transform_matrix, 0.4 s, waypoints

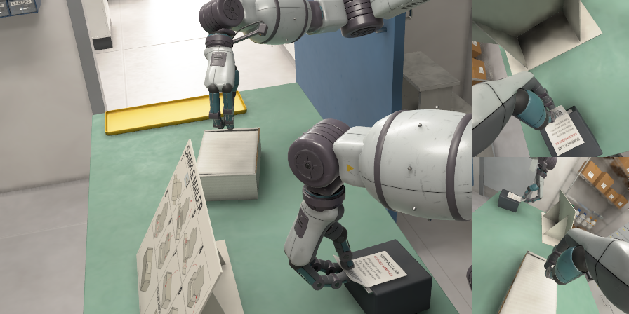R 688 -268 1023, 4 7 -100, 40 91 8, 0, tips 21 50 153, 30 65 155, 6 63 154. L 599 232 961, -59 -6 -81, -80 -9 59, 0, tips 21 -49 152, 30 -65 154, 6 -65 153. Base. Camera 893 1017 1675, -14 -85 -50, -97 22 -9
right matrix: -0.915 0.402 0.035 0.688 0.404 0.912 0.071 -0.268 -0.003 0.079 -0.997 1.023; gripper: 0.000; thumb: 0.021 0.050 0.153; index: 0.030 0.065 0.155; middle: 0.006 0.063 0.154
left matrix: 0.106 -0.803 -0.587 0.599 -0.994 -0.087 -0.060 0.232 -0.003 0.590 -0.807 0.961; gripper: 0.000; thumb: 0.021 -0.049 0.152; index: 0.030 -0.065 0.154; middle: 0.006 -0.065 0.153
base: 0.000 0.000 0.000

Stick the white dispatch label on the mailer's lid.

right matrix: -0.915 0.402 0.034 0.688 0.404 0.912 0.071 -0.268 -0.002 0.079 -0.997 1.022; thumb: 0.021 0.052 0.152; index: 0.030 0.063 0.154
left matrix: 0.098 -0.802 -0.590 0.612 -0.995 -0.081 -0.055 0.221 -0.004 0.592 -0.806 1.030; thumb: 0.022 -0.055 0.150; index: 0.030 -0.061 0.152; middle: 0.006 -0.062 0.153
